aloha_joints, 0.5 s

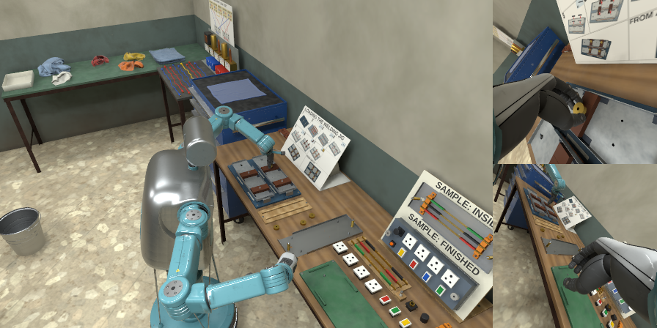R joints 100 106 -74 105 137 -72 -58, 392 -437 191, 15 21 -97, 55 79 26, 22, tips 15 29 124, 22 65 125, 4 65 125. L joints 118 58 -113 115 65 -103 130, 498 375 63, -1 0 -100, -24 -97 0, 18, tips 14 -31 124, 25 -64 125, 6 -63 124. Torso joints 203. Base. Camera 173 -1203 1198, 10 81 -57, 99 -15 -4
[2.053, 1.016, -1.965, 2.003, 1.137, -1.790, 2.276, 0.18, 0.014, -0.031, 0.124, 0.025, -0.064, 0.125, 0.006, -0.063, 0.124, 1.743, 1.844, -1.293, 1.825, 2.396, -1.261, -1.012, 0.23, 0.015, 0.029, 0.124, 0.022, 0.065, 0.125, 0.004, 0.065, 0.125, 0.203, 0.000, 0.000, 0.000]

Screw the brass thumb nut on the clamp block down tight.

[2.118, 1.420, -1.995, 2.178, 0.971, -1.123, 1.128, 0.03, 0.020, -0.062, 0.110, 0.021, -0.046, 0.119, 0.005, -0.050, 0.119, 1.744, 1.844, -1.291, 1.823, 2.396, -1.264, -1.012, 0.23, 0.015, 0.029, 0.124, 0.022, 0.066, 0.125, 0.004, 0.065, 0.125, 0.203, 0.000, 0.000, 0.000]
